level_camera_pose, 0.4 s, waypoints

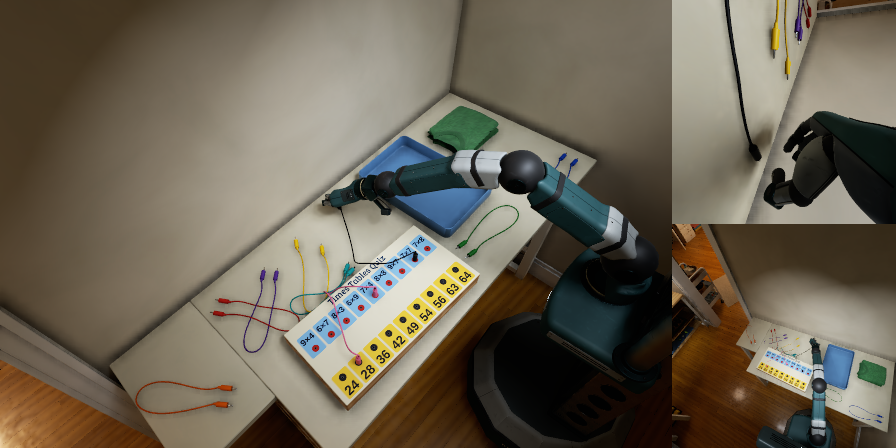R -80 1050 917, -23 68 70, -95 0 -32, 17, tips 16 23 106, 17 67 108, 6 44 74. Base. Camera 1098, -6 79 61, 100 8 0
R480762479477568570405500468017t500500500i500500500m500500500 B500500500

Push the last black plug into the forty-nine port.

R480764480476567570405500468014t501503500i501497499
